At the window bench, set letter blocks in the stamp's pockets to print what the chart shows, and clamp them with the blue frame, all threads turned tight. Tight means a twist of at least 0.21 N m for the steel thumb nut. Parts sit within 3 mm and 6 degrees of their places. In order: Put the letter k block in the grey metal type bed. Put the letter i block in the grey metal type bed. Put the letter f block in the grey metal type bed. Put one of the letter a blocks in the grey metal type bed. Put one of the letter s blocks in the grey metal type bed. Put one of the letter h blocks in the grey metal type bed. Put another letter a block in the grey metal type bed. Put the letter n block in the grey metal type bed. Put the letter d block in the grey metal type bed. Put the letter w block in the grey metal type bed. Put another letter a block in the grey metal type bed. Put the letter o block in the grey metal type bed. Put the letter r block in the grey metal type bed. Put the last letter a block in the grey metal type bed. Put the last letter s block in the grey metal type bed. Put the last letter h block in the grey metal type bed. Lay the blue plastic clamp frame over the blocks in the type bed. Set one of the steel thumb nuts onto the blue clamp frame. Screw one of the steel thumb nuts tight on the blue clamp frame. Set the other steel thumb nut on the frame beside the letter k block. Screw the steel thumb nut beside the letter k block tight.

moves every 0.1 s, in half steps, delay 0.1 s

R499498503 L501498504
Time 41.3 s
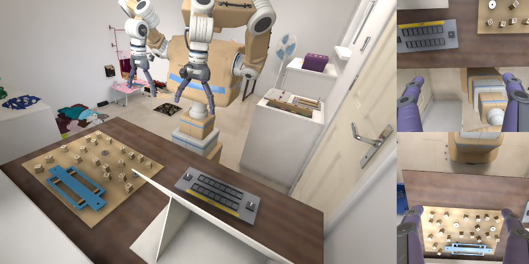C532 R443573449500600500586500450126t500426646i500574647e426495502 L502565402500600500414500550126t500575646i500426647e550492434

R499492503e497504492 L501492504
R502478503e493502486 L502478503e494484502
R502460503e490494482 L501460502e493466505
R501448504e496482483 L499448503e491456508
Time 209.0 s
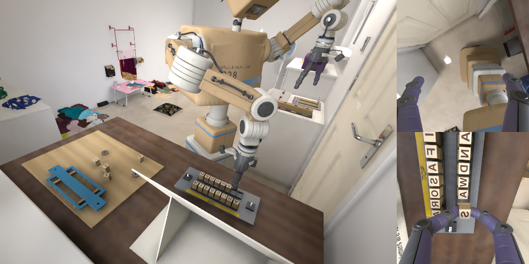C532 R545620363502600503547496588011t500489645i500516646e495527368 L623549446500600500416500446126t500575646i500426647e645471497

R497516499
R499520503
R499520503
R498516501
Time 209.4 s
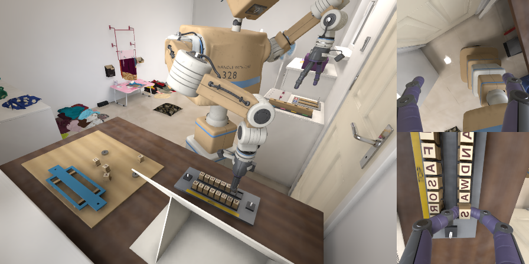C532 R545624363502600505547494588011t500489645i500516646e496529368 L623549446500600500416500446126t500575646i500426647e645471497

R498512501
R499508503
R499506503
R498504501
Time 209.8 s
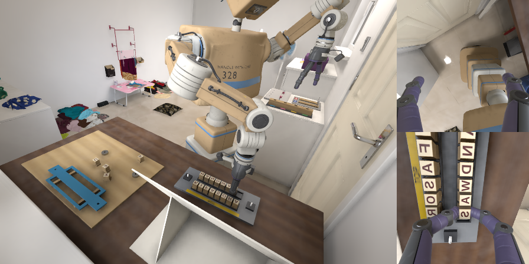C532 R545626363502600505547494588011t500489645i500516646e497531368 L623549446500600500416500446126t500575646i500426647e645471497

R498504501t500526485
hold
hold
hold
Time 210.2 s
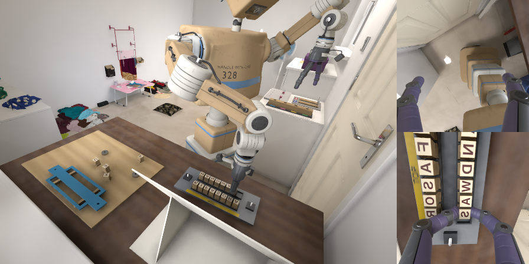C532 R544627363502600505547495588011t500489645i500516646e497531369 L623549446500600500416500446126t500575646i500426647e645471497

hold
hold
R497498502
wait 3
Rt500514494i500475488
R497498502500498500500t500499500i500499500
Rt500498500i500502500
R497498502500500500500t500496500i500504500
Rt500488500i500509500
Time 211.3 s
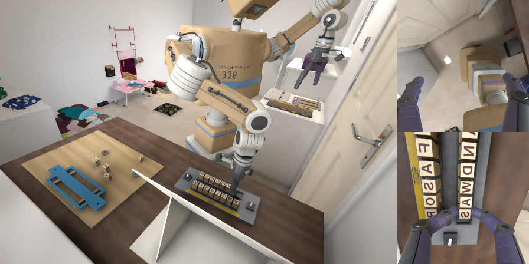C532 R544627363502600505546494588017t500486645i500519646e496531368 L623549446500600500416500446126t500575646i500426647e645471497

R499494503t500487501i500511500
R501486504494500502500i500506500e508486502
R498476504491502504500
R483466504491504504500
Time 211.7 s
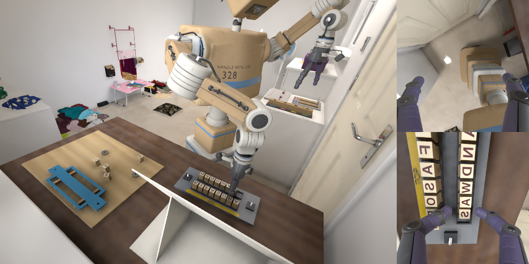C532 R544626363502600503547497588038t500473646i500528646e496530368 L622549446500600500416500446126t500575646i500426647e645471497

R462464504497508502500
R428474505500516500500
R401488507500522500500
R379496507501526502500
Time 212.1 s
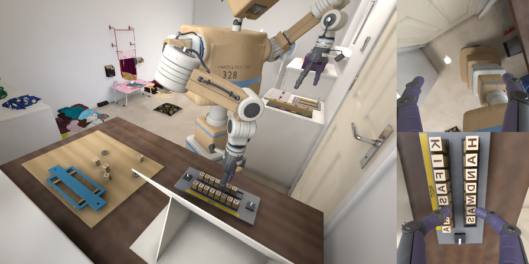C532 R531620364501600499556500583038t500473646i500528646e483526367 L623549446500600500416500446126t500575646i500426647e645471497

R366498509501530502500
R364498510501532502500
R360498511501532502500e371498537
R361498510502532499500e372496551
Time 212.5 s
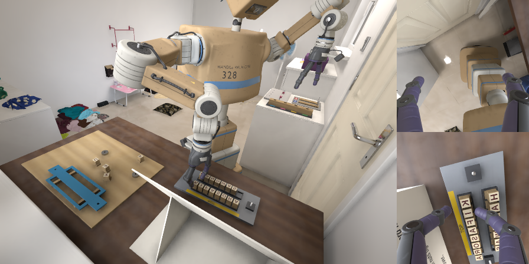C532 R503620366500600500573500569038t500473646i500528646e456526372 L622549446500600500416500446126t500575646i500426647e645471497

R364498510500532500500e378506566
R360496511501532502500
R361496510501530502500
R361498510501532502500
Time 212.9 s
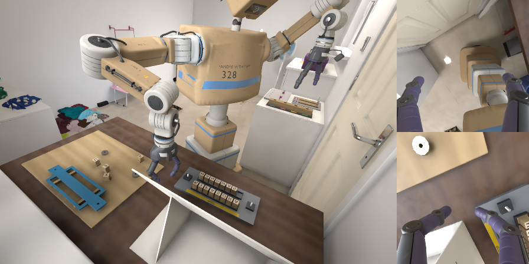C532 R474620368501600500586499550038t500473646i500528646e431528389 L622549446500600500416500446126t500575646i500426647e645471497

R364498510499532503500
R363498511499532503500
R365498512500530500500
R377498511500528500500e467488566 Le496500498
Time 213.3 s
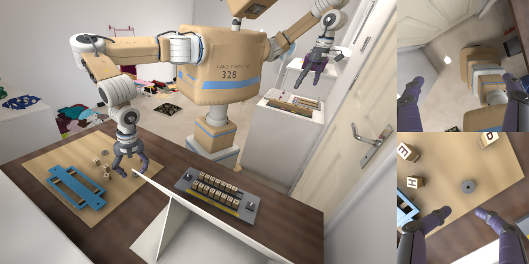C532 R449620370501600501595499533038t500473646i500528646e419530404 L622549446500600500416500446126t500575646i500426647e645471497

R392500508499524503500e480482545
R423502504498518504500
R452502501498512501500
R478502503
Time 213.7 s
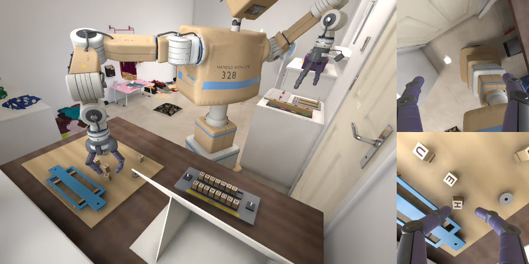C532 R429621371501600500598499517038t500473646i500528646e414528415 L622549446500600500416500446126t500575646i500426647e645472497

hold
R499498503499500503500
R502496503
hold
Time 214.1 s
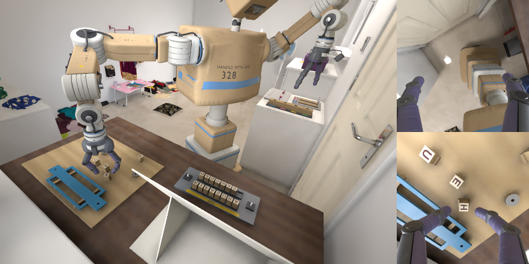C532 R428622371500600501599500516038t500473646i500528646e414528416 L622549446500600500416500446126t500575646i500426647e645472497

R501498502t500505500i500495500
R501506502
R501516502t500505500
R501522502t500505500i500495500
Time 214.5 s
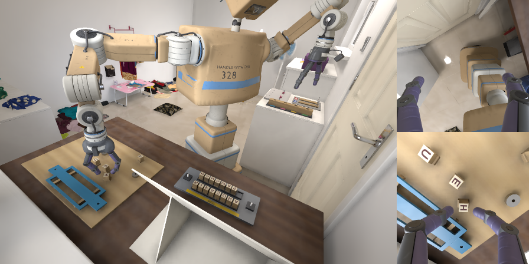C532 R428623371500600501599500516030t500477646i500524646e414528416 L622549446500600500416500446126t500575646i500426647e645472497

R501522502t500505500
R501516502t500505500i500495500
R499508503t500505500i500495500
Rt500505500i500495500
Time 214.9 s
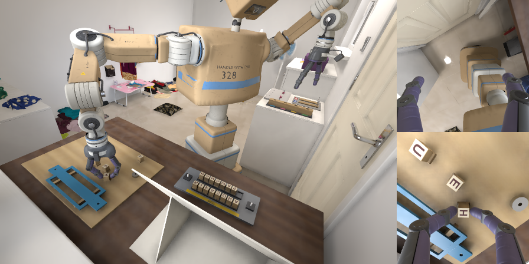C532 R428628371500600501599500516017t500484646i500518646e415528414 L622549446500600500416500446126t500575646i500426647e645472497

Rt500505500i500495500
Rt500506498i500492497
R501494502t500517492i500475488
R502486503t500527484i500461476
R504474502t500529482i500458472
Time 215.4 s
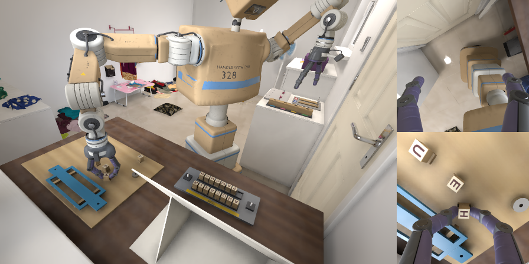C532 R428627371500600501599500516012t500487646i500516646e415528414 L622549446500600500416500446126t500575646i500426647e645472497

R511458502500498500500t500529482i500457472
R523448501500496500500t500528483
R550458500500490500500
R577476496500484500500
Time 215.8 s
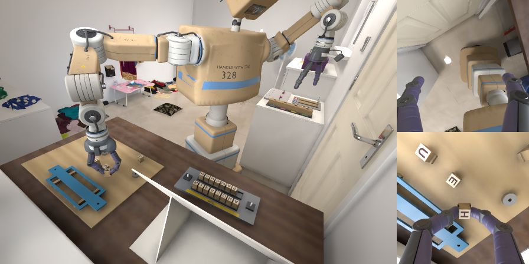C532 R430620371500600500598500518011t500488645i500516646e414527416 L622549446500600500416500446126t500575646i500426647e645472497

R605490494500476500500
R624496493500472500500
R631498493502472499500
R636498494502472499500
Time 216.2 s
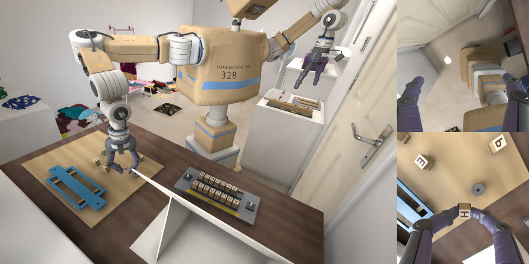C532 R450618369499600500595501532011t500488645i500516646e418528406 L622549446500600500416500446126t500575646i500426647e645472497

R633496492500472500500
R635496493499470498500
R636496494501470497500e600500413
R636498494501470497500e613484418
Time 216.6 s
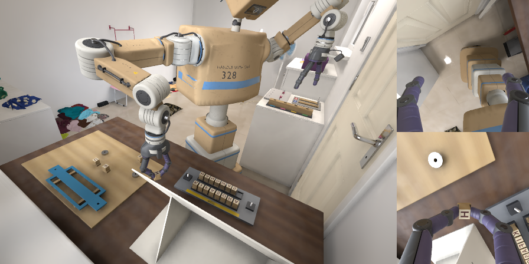C532 R481618367500600500585500553011t500489645i500516646e439530382 L622549446500600500416500446126t500575646i500426647e645471497

R633496492500470500500e627478428
R635496493500470500500e635474439
R634496494499470498500e635476454
R631496493499470498500e632486470
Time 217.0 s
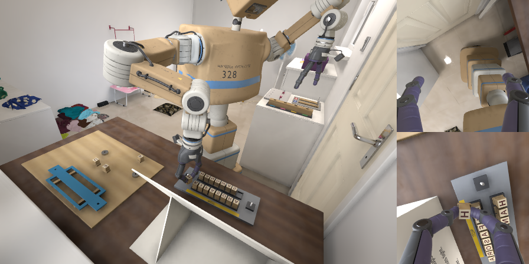C532 R506618365499600501573500568011t500489645i500516646e459526371 L622549446500600500416500446126t500575646i500426647e645471497

R634494494499472498500
R631498493499472498500
R618500495499474498500
R599500496499478498500
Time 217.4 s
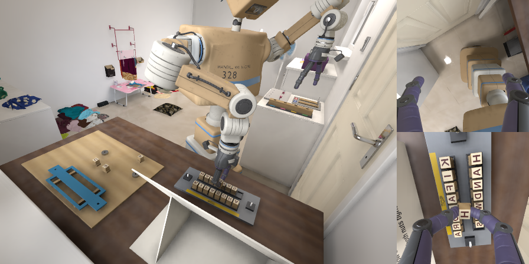C532 R533618362499600500558500582011t500489645i500516646e486525367 L622549446500600500416500446126t500575646i500426647e645471497

R571502498499484498500
R543504500499490498500
R520504501
hold
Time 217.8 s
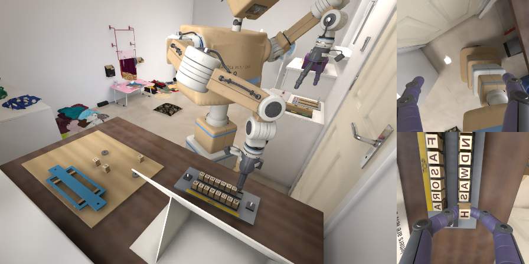C532 R550619361500600501547500588011t500489645i500516646e503526370 L623549446500600500416500446126t500575646i500426647e645471497

hold
hold
R496498498504500499500
R495502496507500500500
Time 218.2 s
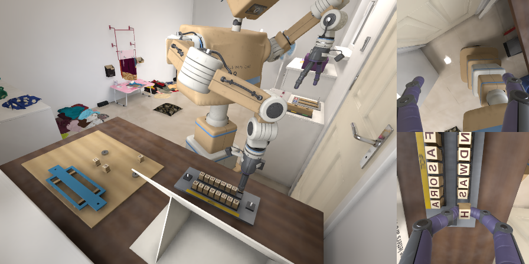C532 R550619361500600500547500588011t500489645i500516646e502526370 L623549446500600500416500446126t500575646i500426647e645471497

R495508496
R496516501
R497520502
R498520504
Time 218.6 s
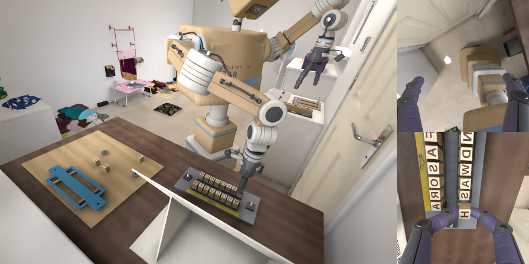C532 R549622360500600504547497588011t500489645i500516646e503528370 L623549446500600500416500446126t500575646i500426647e645471497

R499516503
R499512503
R498508501
R498504501
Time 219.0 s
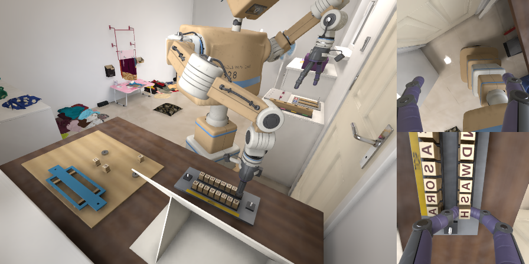C532 R549626361500600504547497588011t500489645i500516646e503530370 L623549446500600500416500446126t500575646i500426647e645471497

R499504503
R499504503
hold
hold
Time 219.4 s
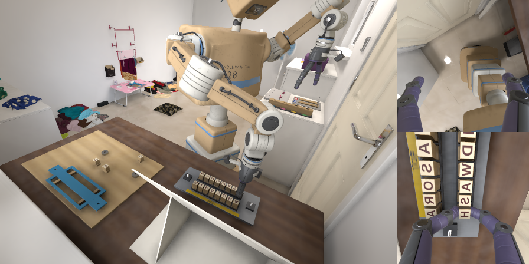C532 R549627361500600504547497588011t500489645i500516646e504531370 L623549446500600500416500446126t500575646i500426647e645471497

R498498501
hold
Rt500521489i500465480
Rt500507497i500487495
Rt500499500i500501500
Rt500497500i500503500
R499498503t500496500i500504500
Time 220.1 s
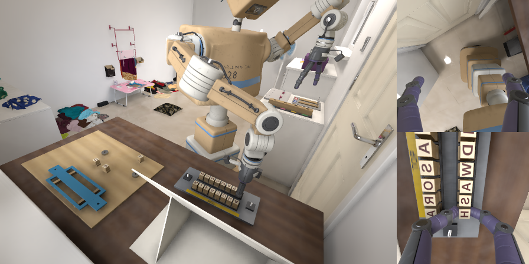C532 R549627361500600503547497588015t500487645i500518646e504531370 L623549446500600500416500446126t500575646i500426647e645471497

R501496504t500486500i500511500
R499492506
R499484506i500505500
R499474503
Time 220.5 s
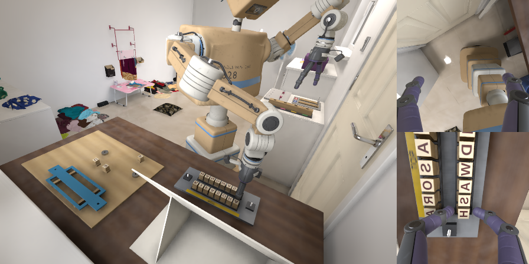C532 R550627361500600503547497588037t500474645i500528646e503531370 L623549446500600500416500446126t500575646i500426647e645471497

R499466503
R499466503t500500501
R499476503
R498488501
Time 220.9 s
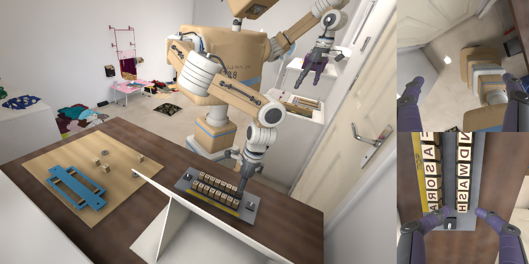C532 R550621361500600503547497588039t500472646i500527646e503527370 L623549446500600500416500446126t500575646i500426647e645471497

hold
hold
R488498508498502501500t500488500i500512500
R475496512495502503500t500476500i500524500e486492497
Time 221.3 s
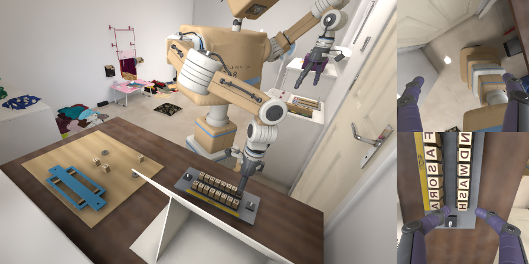C532 R550620361500600503547497588039t500472646i500527646e503527370 L623549446500600500416500446126t500575646i500426647e645471497

R450496519t500470500i500533500e464488490
R428496525t500477499e438492487
R404498529
R389498529500502500500
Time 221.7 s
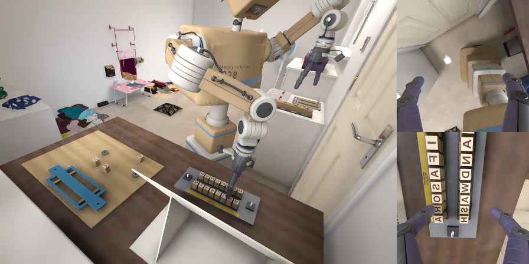C532 R541620364499600501548500588100t500442647i500558647e494525368 L623549446500600500416500446126t500575646i500426647e645471497

R384498528
R383496527
R382498525
R379498522500502500500
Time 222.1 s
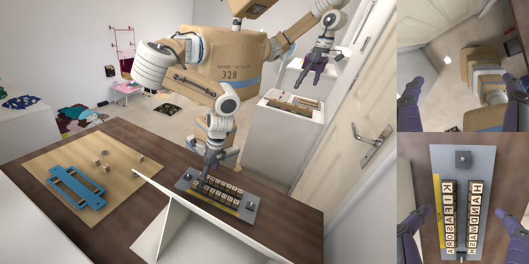C532 R518620370499600500548500588108t500437646i500562647e471526368 L622549446500600500416500446126t500575646i500426647e645471497

R380498516
R383498512501502502500
R380498509501502502500
R380496504
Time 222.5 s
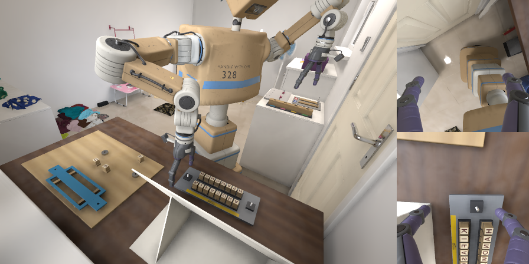C532 R493620374500600500549500587108t500437646i500562647e446527377 L622549446500600500416500446126t500575646i500426647e645471497

R379496500500502500500
R382498498
R383498492
R384498489498502501500
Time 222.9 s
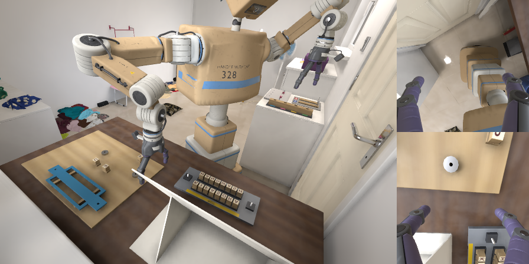C532 R465620374500600501550499586108t500437646i500562647e422530400 L622549446500600500416500446126t500575646i500426647e645471497

R383498485
R384498482e472492551
R383496478499502503500e482484534
R384496472e491488516
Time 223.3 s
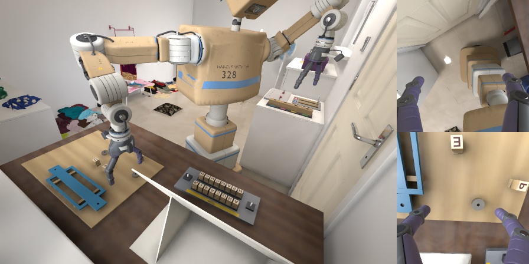C532 R444620371501600501551499586108t500437646i500562647e416530410 L622549446500600500416500446126t500575646i500426647e645471497

R384496468498502501500e499496506
R391496468e503498491
R401500468e510500476
R418506471
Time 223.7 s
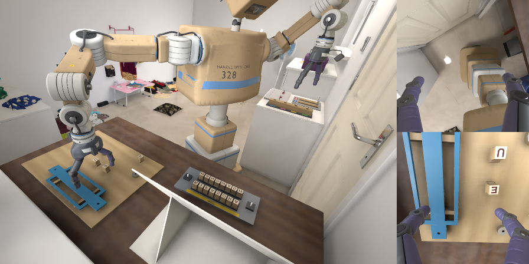C532 R420620365501600501553499585108t500437646i500562647e415528412 L622549446500600500416500446126t500575646i500426647e645471497

R444508478
R465508485
R486506493
hold
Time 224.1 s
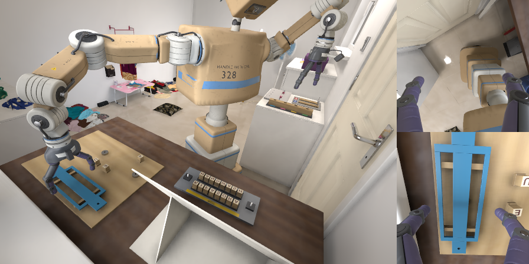C532 R406622360501600501553499585108t500437646i500562647e418528406 L622549446500600500416500446126t500575646i500426647e645471497

hold
hold
hold
hold
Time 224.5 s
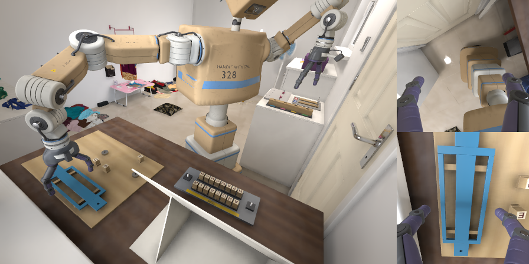C532 R406623360500600500552500585108t500437646i500562647e418528406 L622549446500600500416500446126t500575646i500426647e645471497

R504496502500502500500
hold
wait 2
R501506504
R502514506
